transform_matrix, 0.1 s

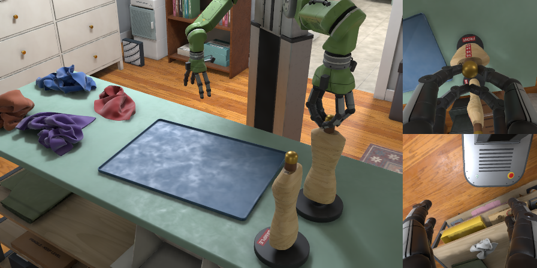R 179 -182 724, 0 0 -100, 0 100 0, 126, tips 18 -74 147, 18 74 147, -18 74 147, -18 -74 147. L 340 750 1062, 0 0 -100, -24 97 0, 19, tips 19 17 147, 18 -18 146, -18 -5 142, -18 5 142. Base. Camera 1092 1442 1627, -42 -74 -52, -86 50 -1
right matrix: -1.000 0.000 -0.002 0.179 0.000 1.000 -0.001 -0.182 0.002 -0.001 -1.000 0.724; gripper: 0.126; thumb: 0.018 -0.074 0.147; index: 0.018 0.074 0.147; middle: -0.018 0.074 0.147; ring: -0.018 -0.074 0.147
left matrix: -0.970 -0.244 0.001 0.340 -0.244 0.970 -0.004 0.750 0.000 -0.004 -1.000 1.062; gripper: 0.019; thumb: 0.019 0.017 0.147; index: 0.018 -0.018 0.146; middle: -0.018 -0.005 0.142; ring: -0.018 0.005 0.142
base: 0.000 0.000 0.000

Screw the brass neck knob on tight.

right matrix: -1.000 0.000 -0.001 0.179 0.000 1.000 0.000 -0.182 0.001 0.000 -1.000 0.724
left matrix: -0.980 -0.201 0.000 0.340 -0.201 0.980 -0.005 0.748 0.001 -0.005 -1.000 1.063; gripper: 0.005; thumb: 0.018 -0.007 0.135; index: 0.021 0.015 0.129; middle: -0.018 0.012 0.132; ring: -0.018 -0.012 0.132
